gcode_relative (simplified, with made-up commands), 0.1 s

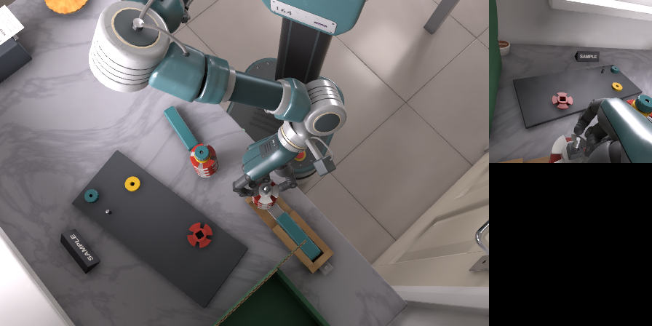R 436 85 91, 34 24 -91, 54 -84 -1, 30, tips 15 17 107, 16 78 109, 6 45 63, -10 43 56, -22 41 51. Camera 609 119 981, -23 -11 -97, -40 92 -1

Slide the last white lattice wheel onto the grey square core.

G91 G1 X-0.1 Y-0.6 Z7.0 A0.0 B0.0 C0.0 S33.5
M100 (thumb) -0.9 -1.7 2.0
M100 (middle) 0.0 -0.5 1.0
